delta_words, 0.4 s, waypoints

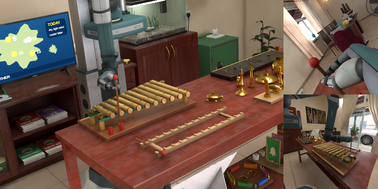R -164 555 1560, 61 21 -77, -78 0 -62, 0, tips 15 37 125, 16 56 126, 6 44 65. Base. Camera 1551, -4 36 93, 100 10 0

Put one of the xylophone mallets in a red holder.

R down 9 near 1 tipright 1t501508498i501492498m500500500 B500500500
